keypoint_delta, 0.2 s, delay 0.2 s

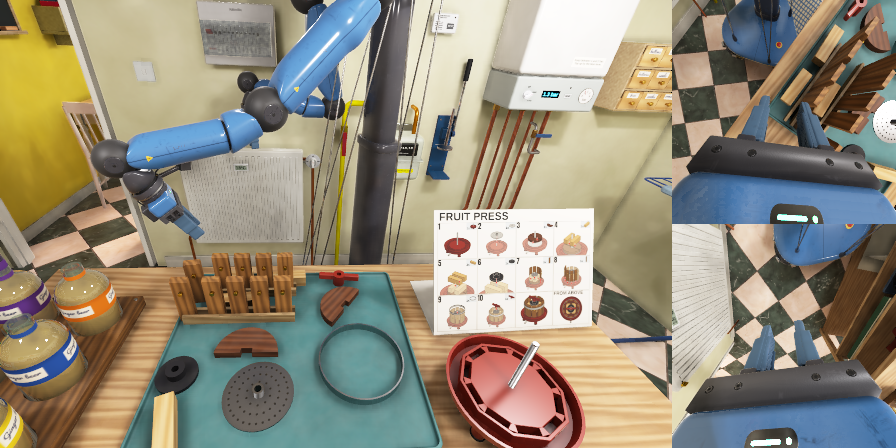R -306 401 1217, 0 100 0, 41 0 -91, 30. L -327 429 645, 43 87 26, 52 0 -86, 40. Base. Camera 617, 2 53 85, 100 -5 0

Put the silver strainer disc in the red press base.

R500500500 L562507427467501579419501522 B500500500
